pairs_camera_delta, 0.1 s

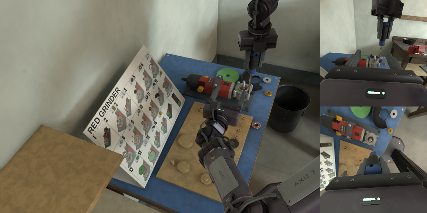R 319 -148 971, 11 68 72, 99 -6 -9, 33. L 235 -50 947, 43 -72 55, 90 26 -36, 75. Base. Camera 898, -12 -65 -75

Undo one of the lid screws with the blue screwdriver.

R: position x=-1 y=-1 z=+0 rotation rx=+3.3 ry=+18.9 rz=+21.7 grip=-32 | L: position x=+0 y=+0 z=+0 | base forward=+0 left=+0 turn_left=+0.0
